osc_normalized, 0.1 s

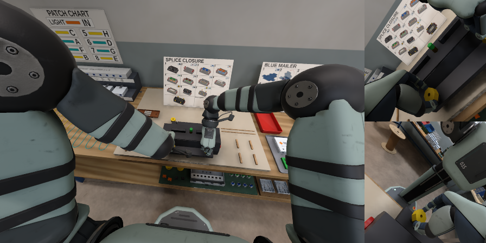R 399 -76 102, -1 0 -100, -100 9 1, 13, tips 13 22 104, 12 57 105, 6 38 53, -9 35 48. L 400 84 101, 1 0 -100, -100 -7 -1, 13, tips 12 -22 104, 14 -57 105, 6 -38 53, -9 -36 47. Base. Head 6 49. Camera 131 8 586, 65 7 -75, 10 -99 0

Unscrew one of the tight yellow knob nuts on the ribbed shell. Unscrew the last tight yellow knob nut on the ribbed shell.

[0.000, 0.000, 0.000, 0.000, 0.000, 0.000, 1.00, 0.001, -0.012, 0.006, -0.005, 0.015, 0.007, 0.000, 0.000, 0.000, 0.000, 0.000, 0.000, 0.000, 0.000, 0.000, 0.000, 0.000, 0.000, 1.00, -0.003, 0.016, 0.006, -0.001, -0.016, 0.004, 0.000, 0.000, 0.000, 0.000, 0.000, 0.000, 0.000, 0.000, 0.000, 0.000, 0.000]
